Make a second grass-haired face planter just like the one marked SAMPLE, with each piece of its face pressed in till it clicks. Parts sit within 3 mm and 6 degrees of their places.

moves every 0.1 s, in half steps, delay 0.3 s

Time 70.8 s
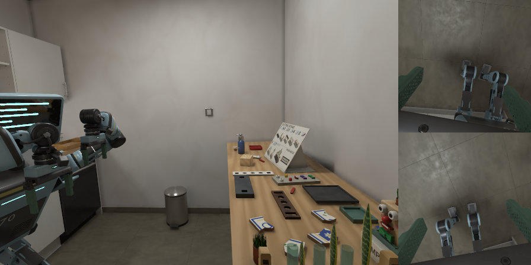C508 R377572410500600500473500404110e323539360 L369562502500600500473500404110e369545569

hold
R500496500e504504500 L500496500
R499486502e511510498 L498486499e496484500
R497472501e517508500 L498472499e493470502
R498460499e516498504 L497460501e491460501
R500452500e514488507 L499452502e492456499
R500448500e511482511 L500448500501500498500e493454497
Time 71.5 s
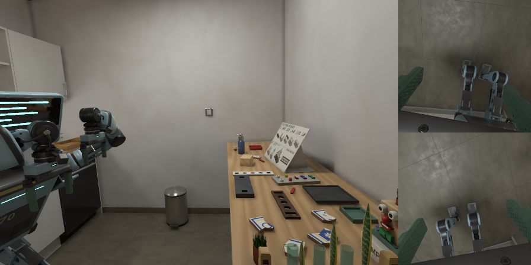C508 R377569411500600500473500404110e324540360 L369560502500600500473499404110e369543569

R500454500e507478509 L501452498e493456497
R500464500e504476506 L500462500500500500500e494462500
R500464500e500470504 L500464500e495464502
R500460500e499464504 L500462500e493460502
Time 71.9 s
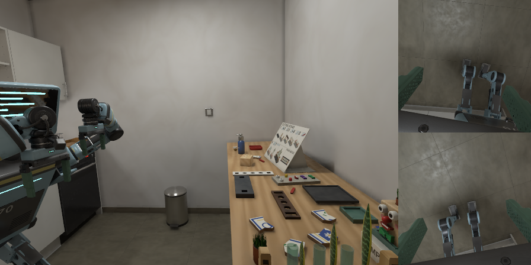C508 R377558410501600500473500404110e327538361 L369549502501600500473500404110e367534569

R500458500e496460505 L500458500e493458502
R500460500e494458504 L500458500e494458500
R500460500e494458504 L500460500e494460500
R500460500e496462505 L502462501e494462500
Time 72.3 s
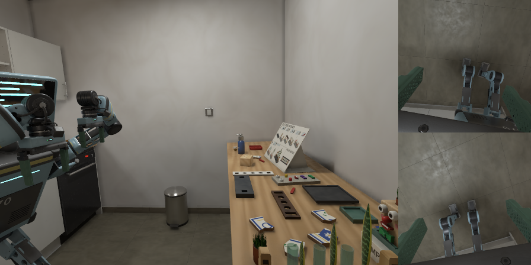C508 R377549410501600500473500404110e328531363 L369540502500600499473500404110e366525569

R500464500e497464503 L502464501e496464500
R500466500e497462503 L500464500e496462500
R502470501e495462502 L501468498e495462502
R502482501e497474501 L503482499e497472503
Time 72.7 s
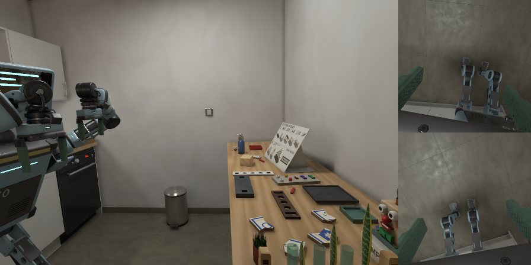C508 R377540410500600500473500404110e327522364 L369531502500600499473500404110e364516569

R503496499
hold
hold
R497494501500500500500 L500496500500500500500
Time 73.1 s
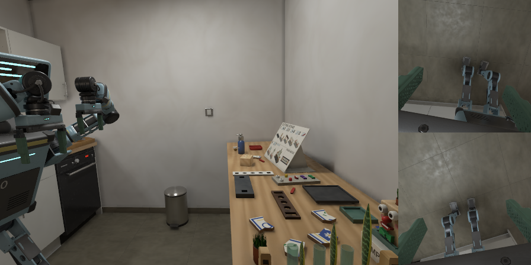C508 R377535411500600500473500404110e326514364 L369526502500600500474500404110e363508569

hold
R500498500
B501501500
B504503500
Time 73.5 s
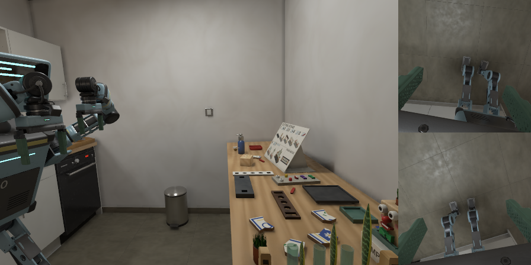C508 R377535410500600500473500404110e326515364 L369526502500600500474500404110e363508569

B507505501
B509508501
L502500501 B512510501
B514512501
B517514502
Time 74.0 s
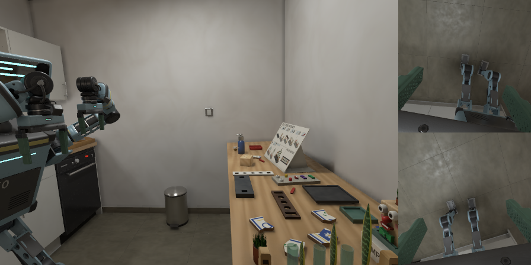C508 R379535411500600500473500404110e328515365 L371526503500600500474500404110e365508570

R502500501 B519516502
B522517502
B524519503
B527522503
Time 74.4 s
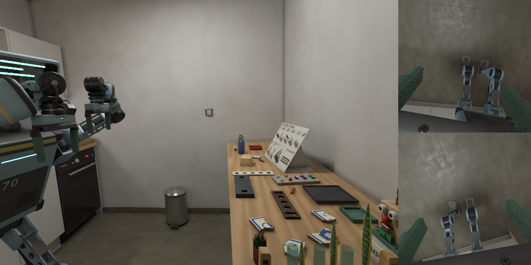C508 R386535415500600500474500404110e336515368 L378526506500600500474500403110e372508574

B529524503
B531525503
B532526503
B534528503
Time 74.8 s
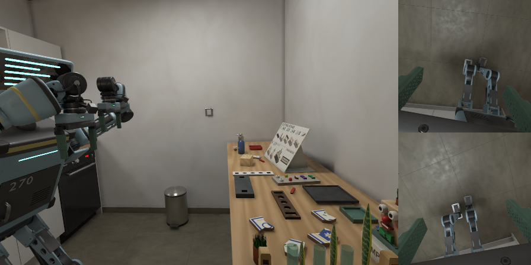C508 R399535421500600500475500403110e349515374 L390526513500600500475500403110e384508580

B536530504
B538531504
B540533504
B542534504
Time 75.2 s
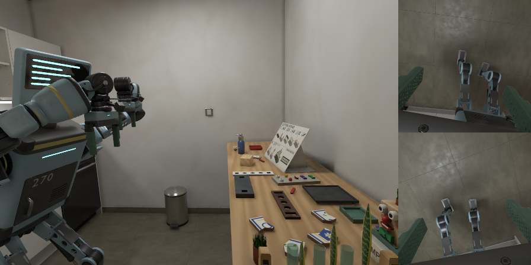C508 R417535430500600500475500403110e367515383 L407526521500600500476500403110e400508589

B543535504
B544536504
B545537505
B546538505
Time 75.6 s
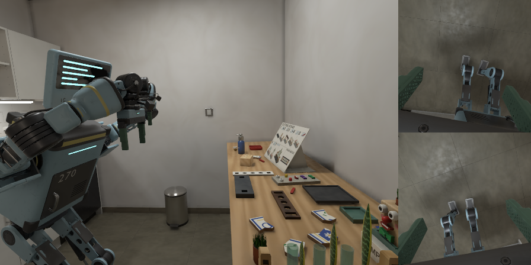C508 R438535441500600500477500403110e389515393 L427526532500600500477500403110e419508599

B547538505
B547538505
B547539505
B548540505
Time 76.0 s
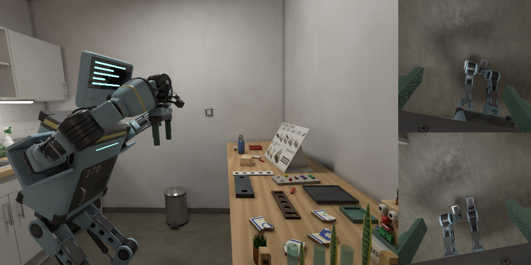C508 R463535454500600500478500402110e414515406 L450526545500600500478500402110e441508612

B549540505
B549540505
B549540505
B548540504
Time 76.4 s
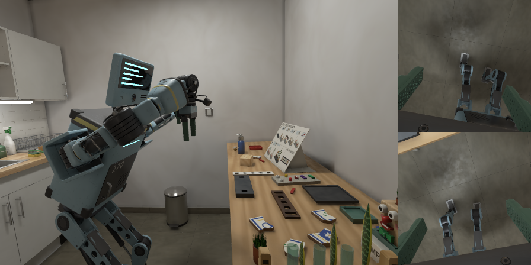C508 R488535468500600500480500402110e440515419 L474526559500600500480500402110e464508626

B548539504
B548539505
B547538505
B546538505
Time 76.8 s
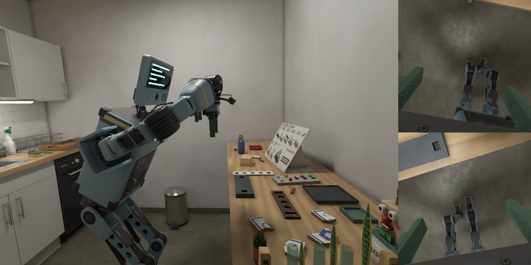C508 R517535485500600500481500402110e473515436 L502526576500600500481500402110e493508644

B545537505
B544536504
B543536504
B542535504
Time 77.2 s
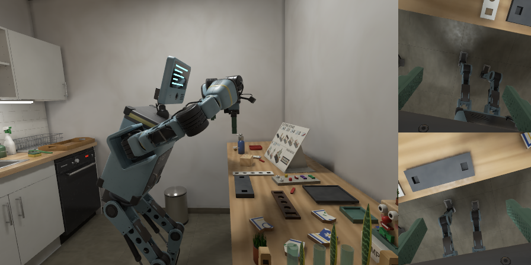C508 R539535498500600500482500402110e492515447 L522526588500600500483500401110e510508654

B541533504
B539532504
B537530504
B535529504
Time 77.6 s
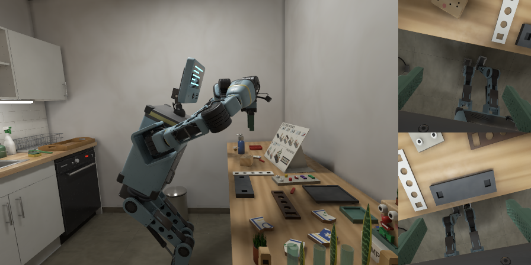C508 R561535512500600500484500401110e515515460 L543526602500600500484500401110e530508668

B534527504
B532526503
B530524503
B527523503
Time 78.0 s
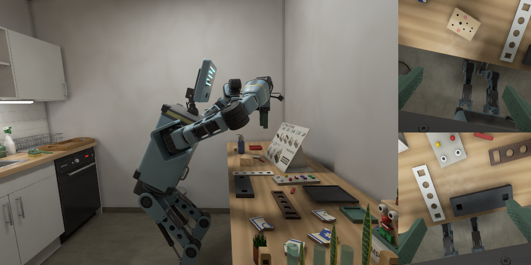C508 R580535524500600500485500401110e535515472 L562526614500600500485500401110e548508680

B525521502
B523518502
B521516502
B518515502
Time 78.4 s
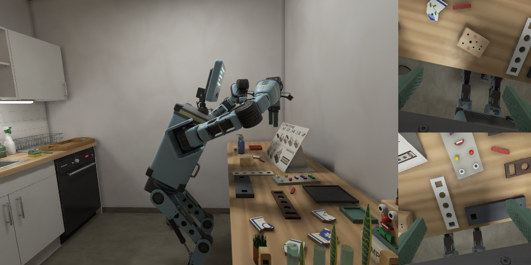C508 R596535534500600500486500401110e551515481 L576526624500600500486500401110e562508689

B515513502
B513510501
B510508501
B507506501
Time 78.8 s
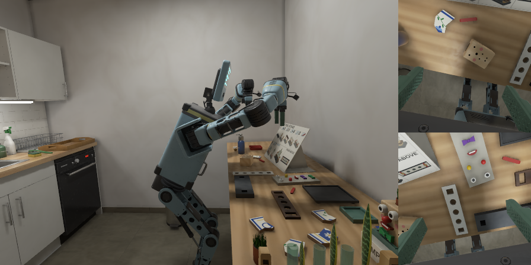C508 R607535540500600500487500401110e562515488 L586526630500600500487500401110e571508696

B505504501
hold
hold
hold
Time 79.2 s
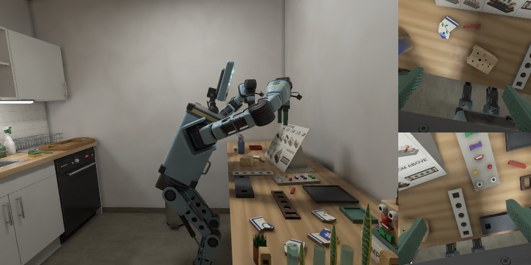C508 R612535544500600500487500401110e567515491 L591526634500600500487500401110e576508699

R489512517500490500488e498498499
R481526540500480500500e497490503
R474540559500472500500e495478509
R466548568500466500500e498476516
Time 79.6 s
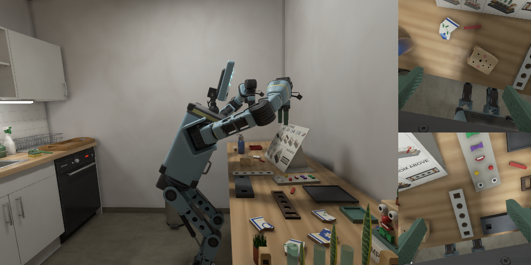C508 R612535544500600500487500401110e568515492 L592526634500600500487500401110e577508700

R462552573500462500500e509494522
R461554575500460500500e519512529
R462554578500460500500e523518534
R463554576500460500500e525518541
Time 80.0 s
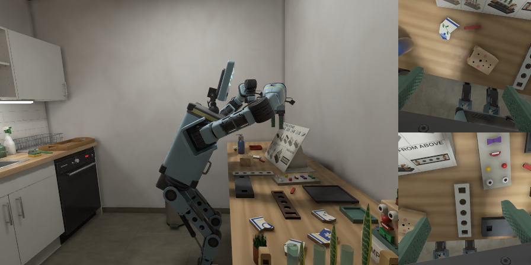C508 R606543556500600500508500400098e568511494 L592526634500600500487500401110e577508700

R461554575500462500500
R461554577502462501500
R461554577502460501500
R461554575500460500500
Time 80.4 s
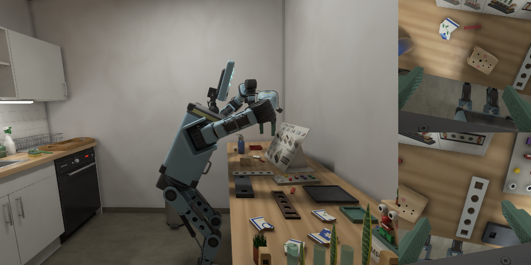C508 R598555573500600499538499407098e573514502 L592526634500600500487500401110e577508700

R461554575500462500500
R461554575500462500500e516524566
R461554577500460500500e512522571
R463554576500462500500e508522569
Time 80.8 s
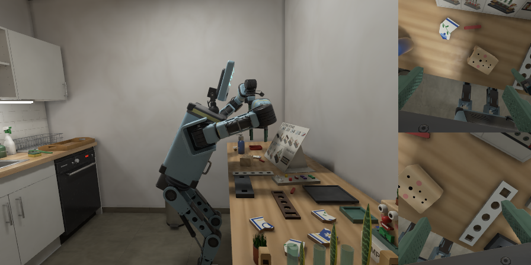C508 R589567590500600500564500423098e578520514 L592526634500600500487500401110e577508700

R467562567500466500500e508544565 Le501500498
R471566555502470501500e507552556
R482562532502482501500
R496550511
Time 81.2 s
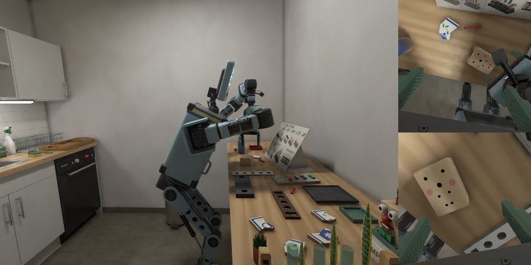C508 R580580607500600499583500445098e581525530 L592526634500600500487500401110e577508700

R500530500
hold
hold
hold
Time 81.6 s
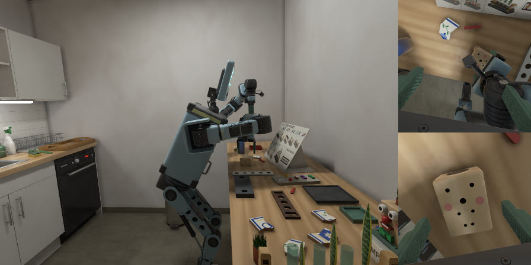C508 R576593615500600500591500458098e582534538 L592526634500600500487500401110e577508700

R500512500
R500524500
R500532500
R501532498
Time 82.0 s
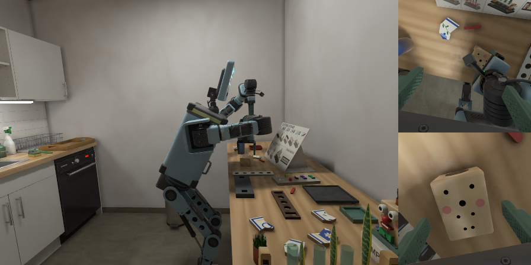C508 R576594614500600500590500457098e582535537 L592526634500600500487500401110e577508700

R501530498498500499500
R500526500
R499516502
hold
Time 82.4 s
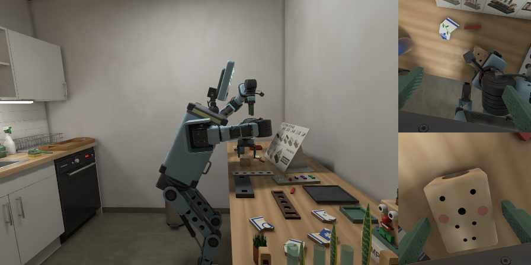C508 R576601614500600500590500457098e583539537 L592526634500600500487500401110e577508700

hold
R501500498500500500460
R501500498500500500460
R500500500500500500460
R500500500500500500460
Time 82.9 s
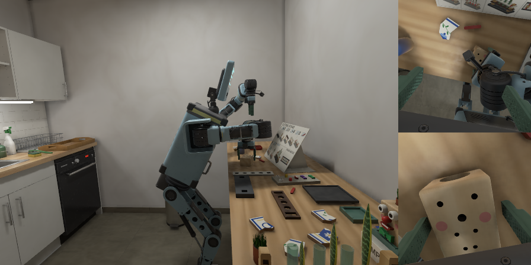C508 R576604614500600499590500457098e583541538 L592526634500600500487500401110e577508700

R500500500500500500490
R500500500500500500490
R500500500500500500490
hold
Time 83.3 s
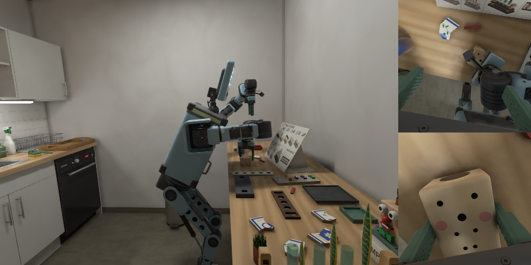C508 R576604614500600500590500457074e583541538 L592526634500600500487500401110e577508700

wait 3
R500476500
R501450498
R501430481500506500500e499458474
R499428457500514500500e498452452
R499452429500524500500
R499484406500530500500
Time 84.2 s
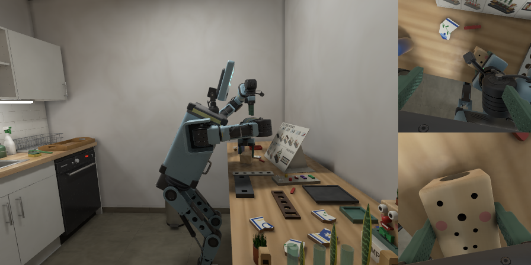C508 R576597614500600500590500457074e583538537 L592526634500600500487500401110e577508700

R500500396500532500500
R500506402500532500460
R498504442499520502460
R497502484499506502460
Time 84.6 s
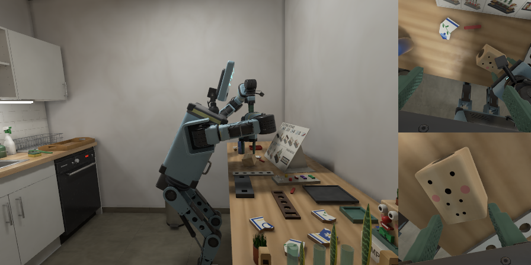C508 R576589596501600500580500440064e582532522 L592526634500600499487499401110e577508700

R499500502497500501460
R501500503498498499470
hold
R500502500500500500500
